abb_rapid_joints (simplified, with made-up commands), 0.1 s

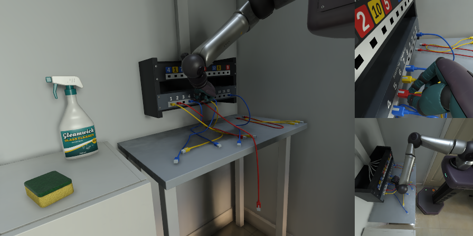R joints 15 92 54 91 49 -96 20, 603 51 934, 70 -9 -71, -13 -99 0, 0, tips 12 42 123, 16 57 127, 7 44 69, -10 40 61, -21 39 55. Torso joints 869. Base. Camera -43 588 1031, 82 -53 -20, -56 -83 -8
MoveAbsJ [15.4,91.7,54.3,90.7,48.6,-96.3,20.5], v10, fine, tool0;
g_MoveTo 0.0;
Set_thumb [11.9,41.8,123.5];
Set_index [15.7,56.8,126.6];
Set_middle [6.7,44.1,68.8];
Set_ring [-9.6,39.8,61.2];
Set_little [-20.5,39.1,54.8];
Set_torso [869.2];
Set_base [0.0,0.0,0.0];

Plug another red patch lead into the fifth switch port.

MoveAbsJ [14.6,91.7,54.5,87.7,48.3,-94.7,18.8], v150, fine, tool0;
Set_thumb [17.9,67.8,111.5];
Set_index [22.4,24.7,111.2];
Set_middle [6.7,44.1,65.8];
Set_ring [-9.6,39.8,58.2];
Set_little [-20.5,39.1,52.8];
Set_base [-0.2,0.0,0.0];
